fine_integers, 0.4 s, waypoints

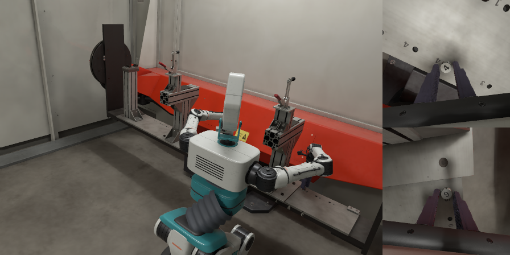R 588 -280 47, 0 0 -100, 96 -29 0, 30. L 597 358 45, 0 1 -100, -58 81 0, 30. Base. Camera -1031 -662 1043, 71 58 -41, 66 -75 7
58760,-27996,4698,25188,18716,34,3017,59717,35762,4545,-9601,29888,87,3013,0,0,0

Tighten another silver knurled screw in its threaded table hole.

58744,-27956,4164,13676,28243,-62,3017,59737,35801,4196,-22287,22144,67,3013,-56,2,-2
